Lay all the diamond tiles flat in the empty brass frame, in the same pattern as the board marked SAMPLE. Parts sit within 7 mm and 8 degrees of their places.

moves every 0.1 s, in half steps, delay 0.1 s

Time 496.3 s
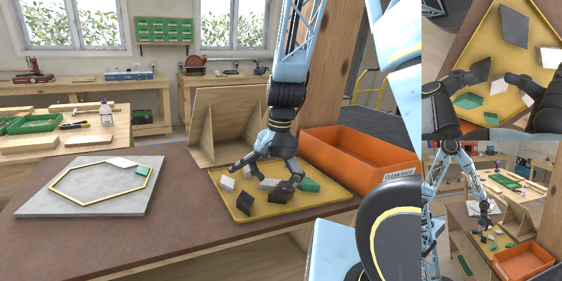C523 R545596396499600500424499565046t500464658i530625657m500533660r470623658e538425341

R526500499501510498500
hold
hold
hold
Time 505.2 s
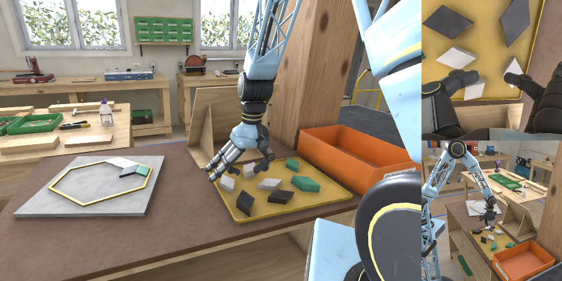C523 R530596411499600500403499477046t500464658i530624658m500533660r470623659e539429349

R628500501500494500500
R626500503498494499500
R614500503500494497500
R596500503501496498500
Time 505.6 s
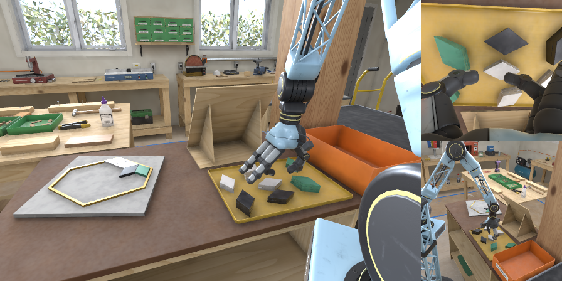C523 R558596410499600500404499472046t500464658i530624658m500533660r470623659e554429349

R574498504501498498500
R551500505500498500500
R525500503
hold
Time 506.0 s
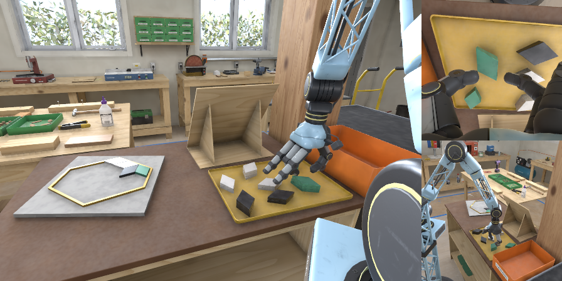C523 R575596411499600500405499469046t500464658i530624658m500533660r470623659e564430349

R500500500500500497500
hold
hold
R501512498500498500500
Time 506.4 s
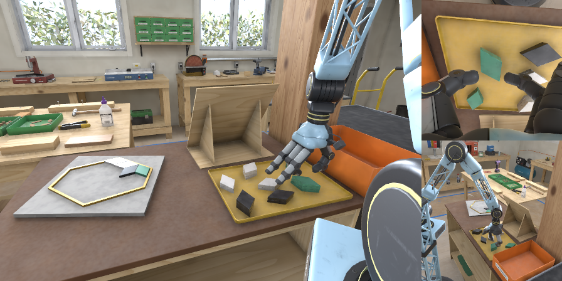C523 R576596411500600500405500469046t500464658i530624658m500533660r470623659e564430349

R502524497500496500500
R504530498
R502526497500498500500i500501499m500498500r500502498
R501518498t500503500m500495500
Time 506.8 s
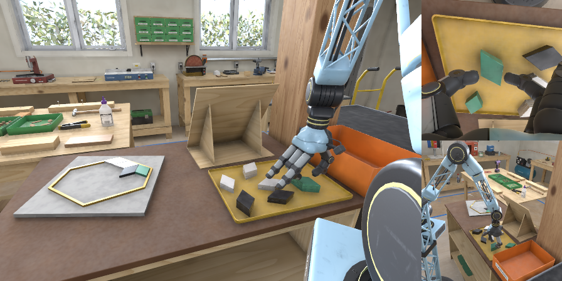C523 R577600411500600500405500467046t500464658i530624658m500533660r470623659e565432352

R500510500m500495500
R500504500t500503500m500495500
Rt500505500m500499500
Rt500502500m500499500r500502498
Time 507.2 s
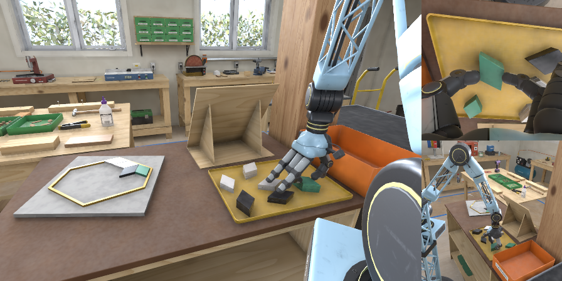C523 R577603411500600500406500467039t500467658i530623659m500529660r470622659e565434354

Rt500502499i500499501m500497498r500499500
Ri500497503r500498502
Rt500502499i500496503m500496499r500498502
Ri500496503r500499501
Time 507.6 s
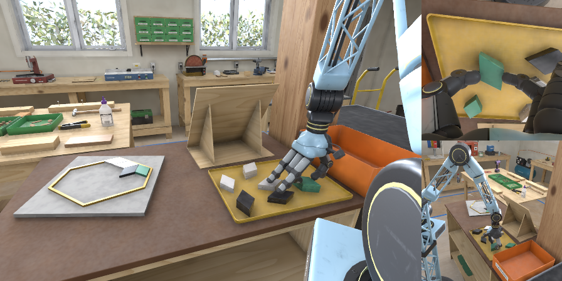C523 R577603411500600500406500467038t500467658i530622660m500529660r470618662e565434354

R500494500i500497503
R500488500i500495504
R500482500
R497476500
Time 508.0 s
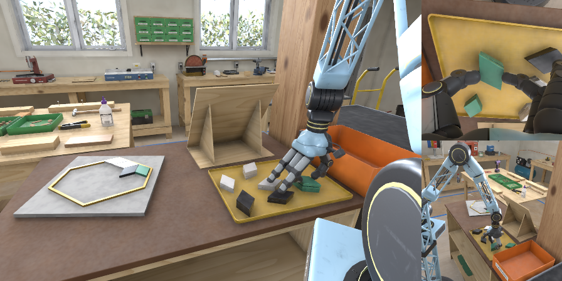C523 R577602411500600500406500467038t500467658i530618663m500529660r470618663e565433353

R484472498
R465472497500502500500e468484479
R439478495500504500500
R416486496500504500500
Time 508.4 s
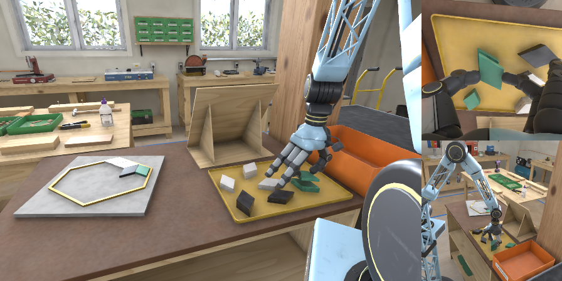C523 R573596410500600500405500467038t500467658i530614666m500529660r470618663e562430349

R396494497500506500500
R382498496500506500500
R374500497500506500500
R372500499500506500500
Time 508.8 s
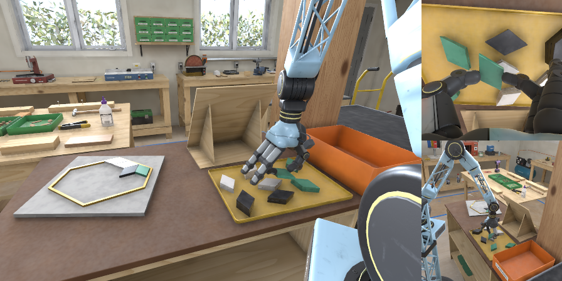C523 R555594410500600500404500471038t500467658i530614666m500529660r470618663e550428347

R372500499499506502500
R373500502499506502500
R375498506499506502500
R374498507499506502500
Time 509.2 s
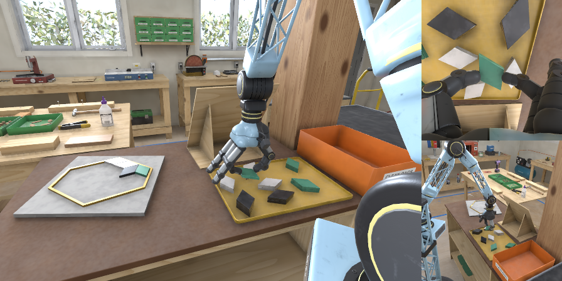C523 R524595410500600500403500476038t500467658i530614666m500529660r470618663e535429347

R373500509502506501500
R375500509502508501500
R374500510500508503500
R375500513499506502500
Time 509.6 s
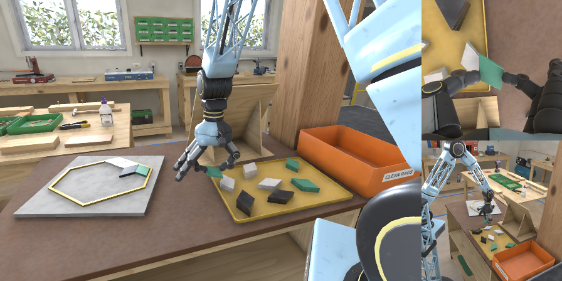C523 R496594413501600500402501482038t500467658i530614666m500529660r470618663e521433348

R375500516500506500500e429528503
R376500519502506501500e429530503
R376498519500506503500
R378500523500506503500
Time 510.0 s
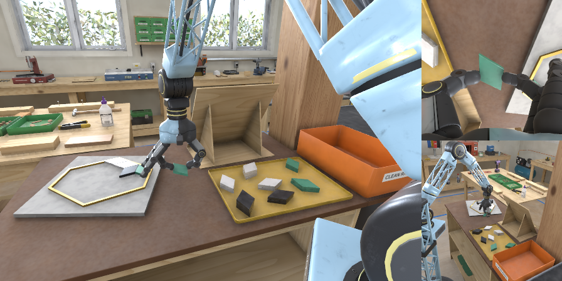C523 R469594416501600500401501487038t500467658i530614666m500529660r470618663e505439349

R376500524502506501500
R376500524500506500500
R378504525500506500500
R381512528502506501500
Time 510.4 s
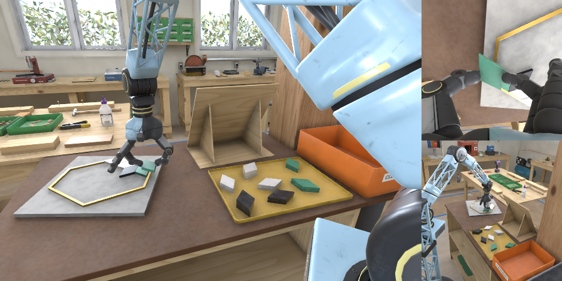C523 R442594422501600499400501492038t500467658i530614666m500529660r470618663e491449351

R391518528500506503500
R406520524500506503500
R430518521
R452514512
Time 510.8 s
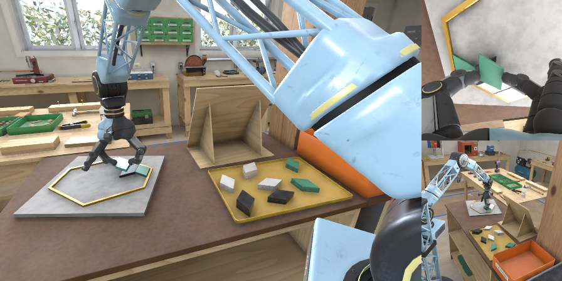C523 R418598428501600499400501497038t500467658i530614666m500529660r470618663e478463355

R475508507
hold
R502498501502502501500
R503498500
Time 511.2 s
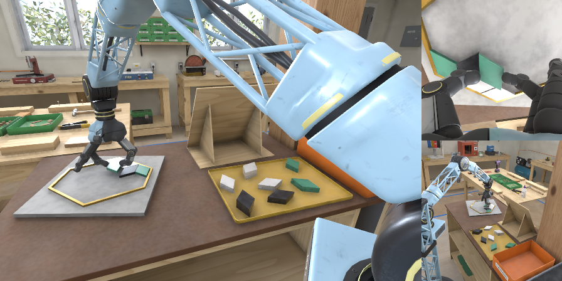C523 R411600430500600499400500497038t500467658i530614666m500529660r470618663e475468357

hold
hold
R499504502
R499510502502500501500
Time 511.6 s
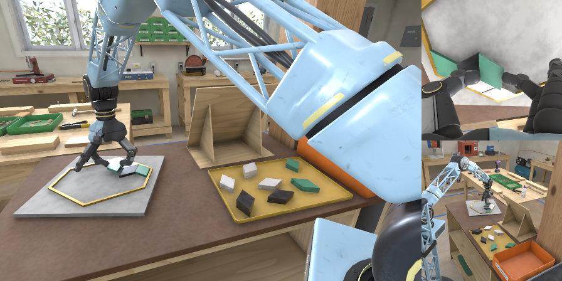C523 R411600430500600500400500498038t500467658i530614666m500529660r470618663e475468356

R499512502
R502512501
R502510501
R502510501
